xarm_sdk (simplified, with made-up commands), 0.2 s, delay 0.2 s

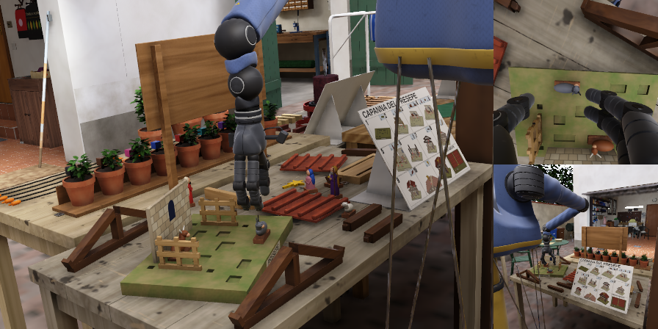R 459 246 140, -1 1 -100, -58 81 2, 79, tips 0 -77 176, 15 25 178, -15 24 178. Base. Camera -525 957 554, 79 -56 -26, -60 -80 -9
arm.set_servo_cartesian([459.0, 245.6, 139.6, 179.1, -0.1, -144.4])
arm.set_gripper_position(442)
arm.move_thumb(0.0, -77.2, 176.4)
arm.move_index(15.2, 24.5, 178.5)
arm.move_middle(-15.2, 24.4, 177.9)
base.move(0.0, 0.0, 0.0)

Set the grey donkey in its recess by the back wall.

arm.set_servo_cartesian([458.8, 244.7, 135.1, 179.0, -0.1, -144.2])
arm.set_gripper_position(441)
arm.move_thumb(0.0, -77.3, 176.4)
arm.move_index(15.2, 24.0, 178.4)
arm.move_middle(-15.2, 23.7, 177.8)
base.move(0.0, 0.1, 0.0)
